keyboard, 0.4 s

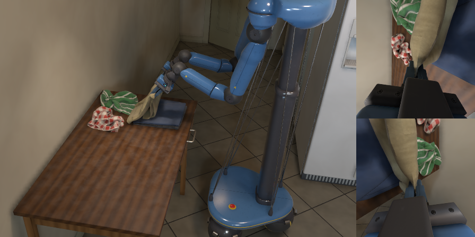R -78 1056 2072, -63 77 12, -76 -64 13, 8. L -109 1056 1894, -63 77 10, 76 64 -13, 11. Base. Camera 2041, 1 54 84, 100 -3 0

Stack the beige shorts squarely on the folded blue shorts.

R> d20 f15 s4 j2 x2 L> d20 f16 s3 i1 e1 j3 x5
